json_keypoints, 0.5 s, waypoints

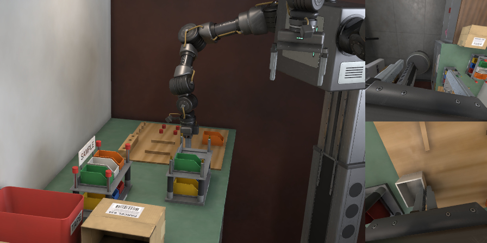R 379 -361 48, -6 4 -100, -51 -86 0, 5. L 400 370 546, 0 0 -100, 76 -65 0, 110. Base. Camera 1140 1410 840, -36 -87 -33, -93 37 4
{"right": {"points": [386.0, -365.3, 167.9, 385.0, -349.9, 48.2, 372.1, -371.8, 48.2]}, "left": {"points": [400.7, 369.7, 666.1, 449.8, 327.7, 545.9, 350.7, 411.7, 546.3]}, "base": [0.0, 0.0, 0.000]}

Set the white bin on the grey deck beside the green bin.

{"right": {"points": [385.9, -365.5, 198.6, 383.6, -352.4, 78.9, 373.5, -369.6, 78.9]}, "left": {"points": [400.7, 369.5, 666.2, 449.8, 327.5, 546.0, 350.6, 411.5, 546.3]}}
